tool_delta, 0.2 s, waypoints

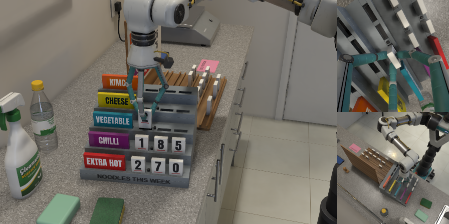R -64 584 1019, -1 100 -1, -93 -1 -37, 16, tips 0 -15 199, 12 7 200, -13 8 199. Base. Camera 728, 0 49 87, 100 0 0

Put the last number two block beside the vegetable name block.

R500500506500500500485t500502499i493496498m504500499
